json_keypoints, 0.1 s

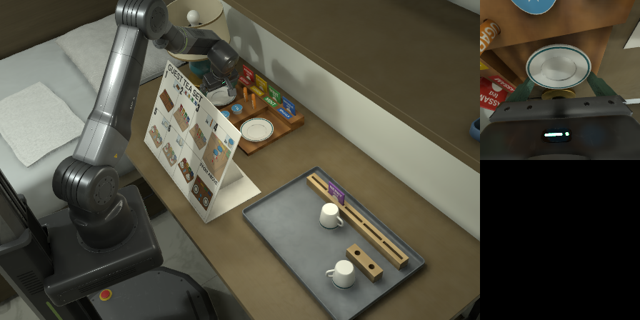R 544 436 39, -5 43 -90, -99 -12 0, 108. Base. Camera 187 -904 1126, 20 66 -72, 92 -38 -10
{"arm": {"points": [549.9, 384.4, 147.4, 607.1, 443.4, 39.1, 480.0, 428.1, 39.2]}, "base": [0.0, 0.0, 0.000]}

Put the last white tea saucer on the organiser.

{"arm": {"points": [549.7, 384.0, 142.3, 602.5, 442.5, 34.0, 484.5, 428.3, 34.0]}, "base": [-0.1, 0.1, 0.000]}
